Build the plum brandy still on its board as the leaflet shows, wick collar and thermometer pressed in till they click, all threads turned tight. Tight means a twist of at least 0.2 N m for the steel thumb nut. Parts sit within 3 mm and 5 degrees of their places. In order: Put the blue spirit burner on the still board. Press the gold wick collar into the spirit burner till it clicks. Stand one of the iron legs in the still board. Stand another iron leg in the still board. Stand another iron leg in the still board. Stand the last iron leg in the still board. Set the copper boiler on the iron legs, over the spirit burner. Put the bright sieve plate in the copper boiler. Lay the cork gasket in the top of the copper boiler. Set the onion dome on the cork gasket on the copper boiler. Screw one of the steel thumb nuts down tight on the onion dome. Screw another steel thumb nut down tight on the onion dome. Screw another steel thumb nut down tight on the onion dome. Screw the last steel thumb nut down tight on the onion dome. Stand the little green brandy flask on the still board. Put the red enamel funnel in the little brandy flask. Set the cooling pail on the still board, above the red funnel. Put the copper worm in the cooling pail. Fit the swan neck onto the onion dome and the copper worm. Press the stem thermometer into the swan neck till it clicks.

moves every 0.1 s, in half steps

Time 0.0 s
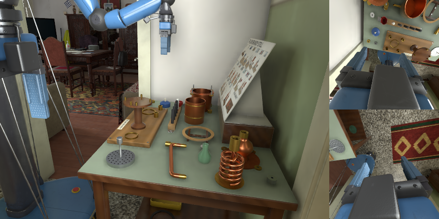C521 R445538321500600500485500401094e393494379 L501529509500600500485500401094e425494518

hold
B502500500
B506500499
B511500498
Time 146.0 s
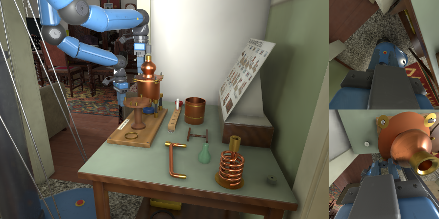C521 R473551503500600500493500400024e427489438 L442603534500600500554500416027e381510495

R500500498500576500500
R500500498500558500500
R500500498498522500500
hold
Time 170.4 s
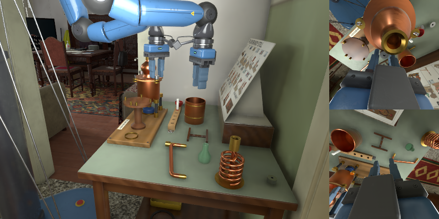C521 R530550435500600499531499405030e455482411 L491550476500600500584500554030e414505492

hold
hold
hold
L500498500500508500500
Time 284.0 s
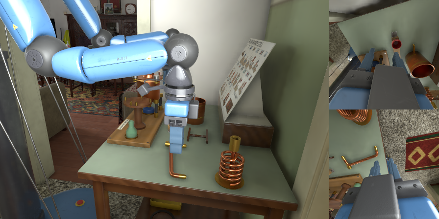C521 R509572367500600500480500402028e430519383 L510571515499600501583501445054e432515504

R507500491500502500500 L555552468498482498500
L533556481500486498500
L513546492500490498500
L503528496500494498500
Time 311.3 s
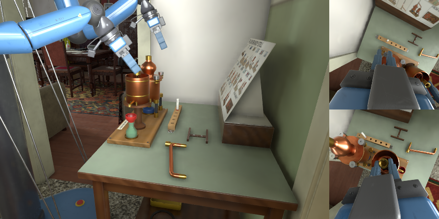C521 R474539449555581520533500406026e385509384 L499523504542591502505500400017e404508499

hold
hold
hold
hold
R500500500
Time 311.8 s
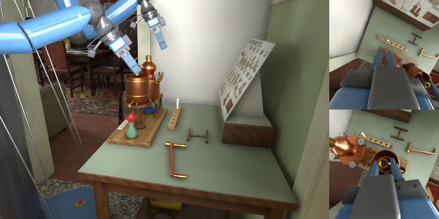C521 R474539449555581520533500406036e385509384 L499523504542591502505500400017e404508499

R500496500
R500480500
R502460498500498502500
R508450485497492504500
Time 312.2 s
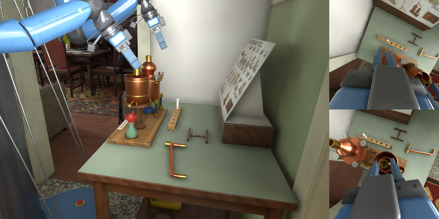C521 R475533448554582520535500406036e386509385 L499523504542591502505500400017e404508499

R519452466497486506496
R533468440494478511500
R546484420492470513500
R551494413492468513500
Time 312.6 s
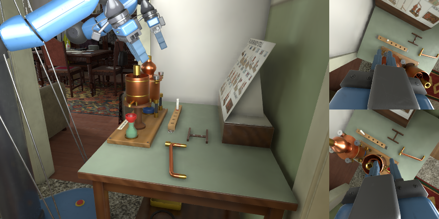C521 R483528434543586526551500414032e390510389 L499523504542591502505500400017e404508499

R550498410490468513500
R550502410490468513500
R550506410488466512500
R548518410486466512500
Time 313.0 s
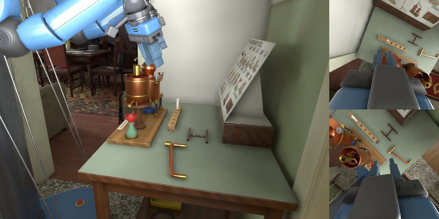C521 R494528415527592528571500430032e404509392 L499523504542591502505500400017e404508499

R545534414486468512500
R542552421486468510500
R536568433485468508500
R529584444483468508500
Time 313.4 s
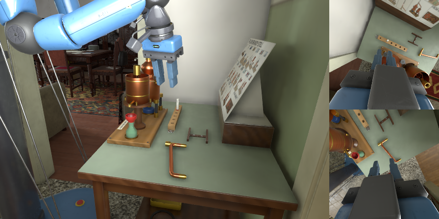C521 R502541398513596524586500450032e417506389 L499523504542591502505500400017e404508499

R521592455483468506500
R515598464483466506500
R512602471483466506500
R509606479483468504500
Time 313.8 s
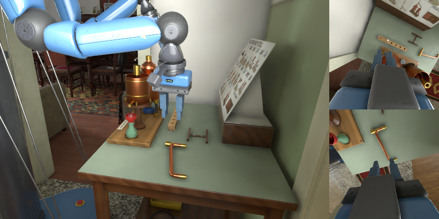C521 R506563390503599515596501473032e423504388 L499523504542591502505500400017e404508499

R506606485482468501500
R501600490484470500500
R501588494486472500500
R500566498488478498500
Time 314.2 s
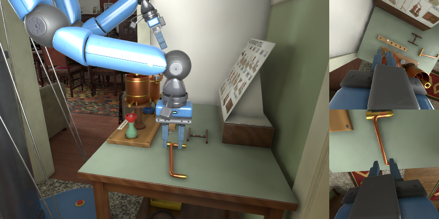C521 R507584388500600505600500495032e430502389 L499523504542591502505500400017e404508499

R500544500490486499500
R500522500
R500506500498498498500
hold
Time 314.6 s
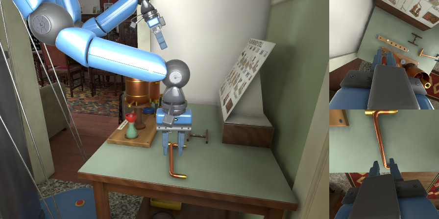C521 R507588388501600502600499499032e431501389 L499523504542591502505500400017e404508499

R498500500500500500500
hold
R500502500
R500514500
R498530500
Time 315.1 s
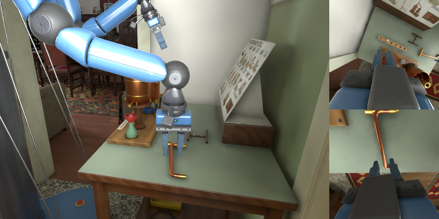C521 R507589388501600502600499499032e432501389 L499523504542591502505500400017e404508499

R496540501
R498544502
R500538500
R500526500
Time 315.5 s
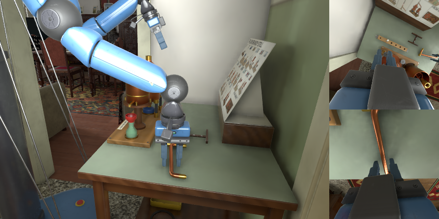C521 R506598388500600502600500499032e438498389 L499523504542591502505500400017e404508499

R500512500
hold
hold
R498500500500500500468
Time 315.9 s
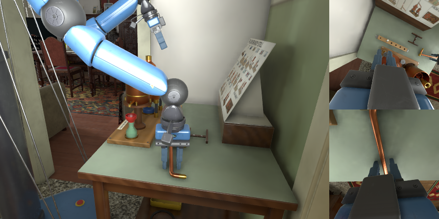C521 R506600388501600502600500499032e439497389 L499523504542591502505500400017e404508499

hold
hold
hold
hold
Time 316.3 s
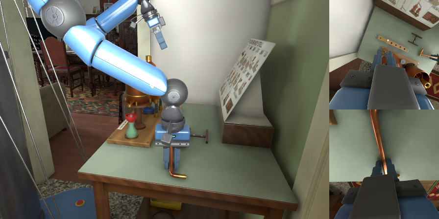C521 R506600388500600502600500499013e439497389 L499523504542591502505500400017e404508499

hold
hold
hold
R500476500502504502500 L501488494492500503500
R500448502503510505500 L504478484481498505515
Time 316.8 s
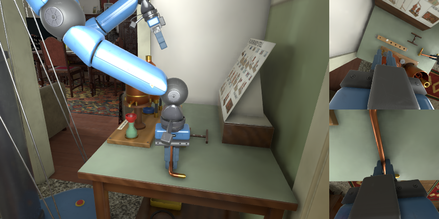C521 R506598388500600502600500498012e438498389 L499522503541591500505497400017e405508499

R499422510507518507500 L510476471471496508500
R495406519510524512500 L514478458462496509500
R493398531514528514500 L518482450459494506500
R494398544518528515500 L520486446457494506500
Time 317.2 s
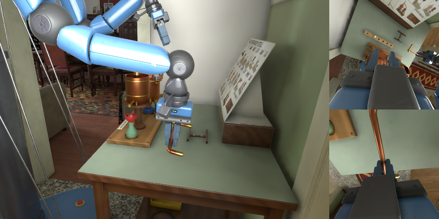C521 R505579392494599510598508481012e432501389 L502518495537590477510472405032e413506501

R492404555524526518500 L522488447457496506500
R492410566528524518500 L522490449459496504500
R493418574529524521500 L521492451461496502500
R491426577531522523500 L519494456464496501500
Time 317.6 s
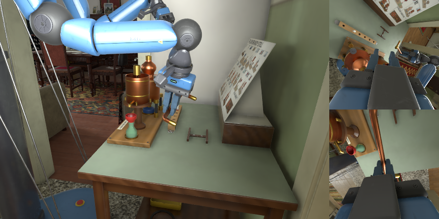C521 R503559405485594530591525466012e433500390 L507516483535580452514444418032e416505502

R491434577531518523500 L513494468472496500500
R491438577531518525500 L509496479482498499500
R490444579528516526500 L504498488
R490448579528516526500 L501500496498500500500
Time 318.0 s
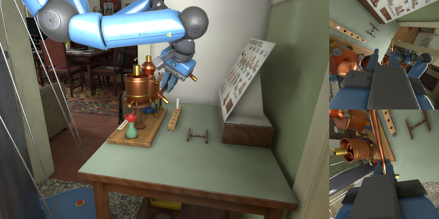C521 R501546422474582551579549463012e437498391 L510515478536572441516433427032e416505502

R490452579528516526500
R490456579528516528500
R492456580528518528500
R492456582528520530500
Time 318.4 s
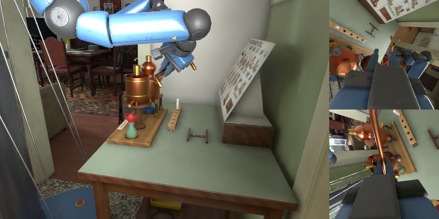C521 R499536439466563570562571466012e439497393 L510515478536572441516433428032e416505502

R491460586526520530500
R491462588524520530500
R494464584522520530500
R495468578520520527500
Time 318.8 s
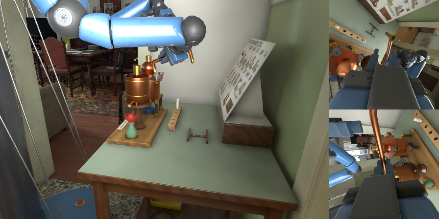C521 R498528458466541584539588473012e439497397 L510515478536572441516433428032e416505502

R495476562515518520500
R498484542510514512500
R499490522505508505500
hold
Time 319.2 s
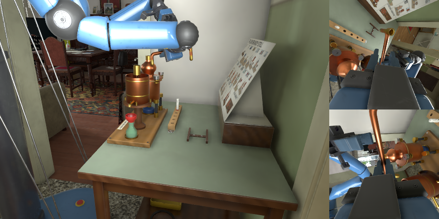C521 R497524468471531590526594476012e436498399 L510515478536572441515433428032e416505502

hold
hold
L507510491
L515520482498500500500
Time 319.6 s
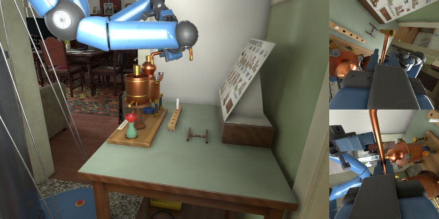C521 R497524468471531591526594476012e436498399 L511517477536572441516433428032e416505502

L518526476
L516526476
L513524480
L509518483
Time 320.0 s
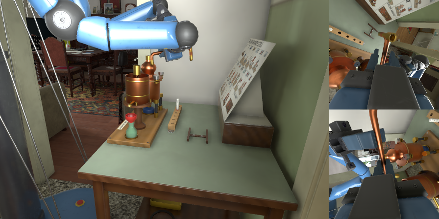C521 R497524468471531591526594476012e436498399 L514522472536572440515432428032e417504501

L503510490
hold
hold
L500498500500500500468
hold
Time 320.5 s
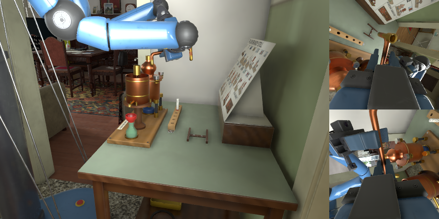C521 R497524468471531591526594476012e436498399 L515523471536572440515432428032e417504501

hold
hold
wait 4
R500500500500500500520
hold
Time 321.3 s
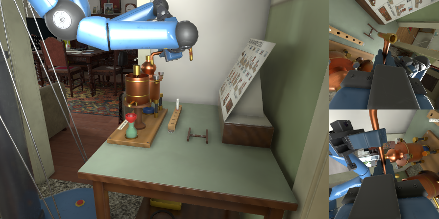C521 R497524468471531590526594476012e436498399 L515523471536572440515432428012e417504501

hold
hold
hold
hold
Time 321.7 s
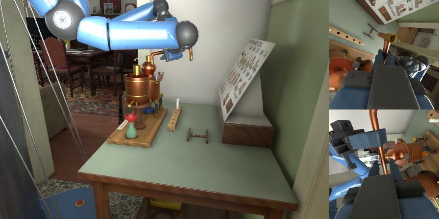C521 R497524468471531591526594476032e436498399 L515523471536572440515432428012e417504501

R501496490
R508490475
R511488465
R511488465
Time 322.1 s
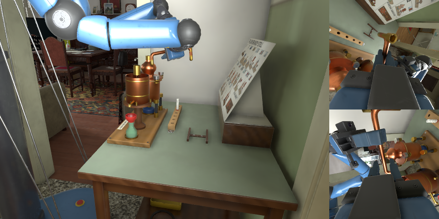C521 R498523464471531591526594476032e437498398 L515523471536572440515432428012e417504501

R508490475
hold
hold
hold
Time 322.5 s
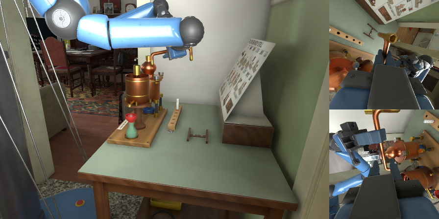C521 R500522460471531591526594476032e438498397 L515523471536572440515432428012e417504501

hold
R490504488492500497500
R478512474482502495540
R467518463475504492540
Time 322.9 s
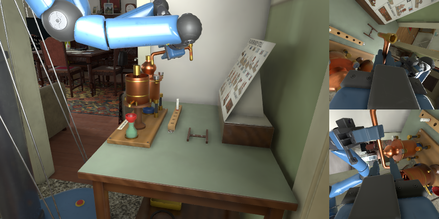C521 R497523458472537589528591470032e434499396 L515523471536572440515432428012e417504501

R460520456469506489540
R455522451465506489540
R455524451463504490540
R457526449463504490532
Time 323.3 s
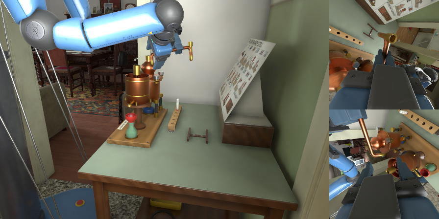C521 R488528447480561577533578447077e422505394 L515523471536572440515432428012e417504501

R459526449463504490500 L500498502500498500500
R457524449463504492500 L500486502502488500500
R457524449465504493500 L495472503506478503500
R457524447465504493500 L481464503510468503500
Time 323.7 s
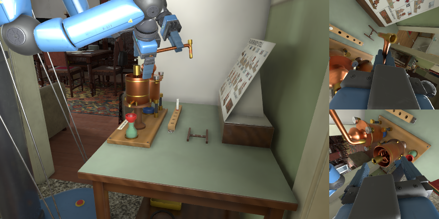C521 R479534436487581558535558427094e410508393 L515520472540573445522434428012e416505500

R457526447463504492500 L467462505511460506500
R457526447463506492500 L454470507511456508500
R457526447463506492500 L444480508511454510500
R459528449463504492500 L440490509511452510500
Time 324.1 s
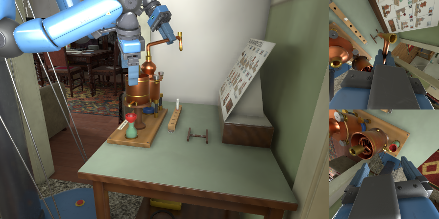C521 R470539424494594533534533412094e399510392 L505514473551579467548442435012e406508497

R461530450462504494500 L438498511508452511500
R464534454466504495500 L434502510508450511500
R469534461468504495500 L434504508508450511500
R480528473474504496500 L436508507506454513500
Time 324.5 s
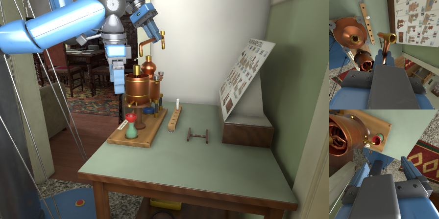C521 R462547414499600508532508406094e388510389 L491514475552585492574451455012e396509496

R490522484484502498500 L443512506504458513500
R497512493492500499500 L461516506502466510500
L477518505501478508500
L490512501501490504500
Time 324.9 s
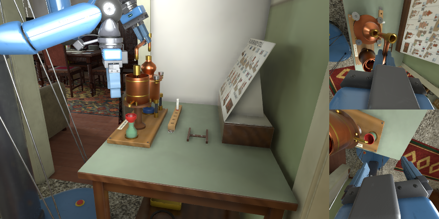C521 R461550412500600500532500405094e386509389 L482517477545589507587458474012e393509496

R500500500 L498504500
L500500500500500500500
hold
hold
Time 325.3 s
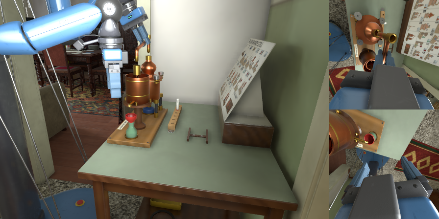C521 R461550412500600500532500405094e386509389 L481518477545589508587458475012e393509496

L500508500
L500520500502500502500
L498524502
L498522500
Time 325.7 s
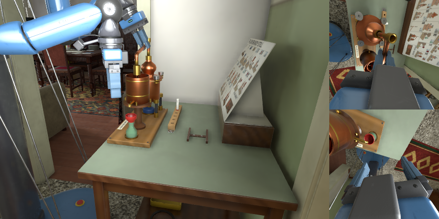C521 R461550412500600500532500405094e386509389 L481522477544589509588459475012e391510497

L498520500
L500518500
L500510500
hold
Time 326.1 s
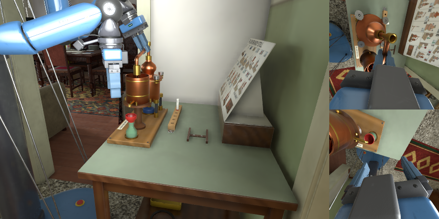C521 R461550412500600500532500405094e386509389 L481525477544589508588459475012e389510497

hold
L500502500500500500514
hold
hold
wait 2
